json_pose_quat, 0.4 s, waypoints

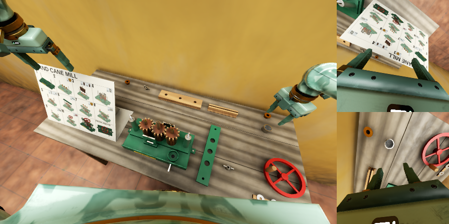R 453 -433 153, -3 -1 -100, -95 -32 3, 56. L 483 425 340, 15 1 -99, -1 100 1, 110. Base. Camera 124 4 622, 57 4 -82, 6 -100 0
{"right": {"position": [0.453, -0.433, 0.153], "rotation": [0.010, 0.812, -0.584, -0.009], "gripper": 0.056}, "left": {"position": [0.483, 0.425, 0.340], "rotation": [0.074, -0.003, 0.997, 0.004], "gripper": 0.110}, "base": [0.000, 0.000, 0.000]}

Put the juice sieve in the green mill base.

{"right": {"position": [0.464, -0.481, 0.060], "rotation": [0.009, 0.862, -0.507, -0.010]}}
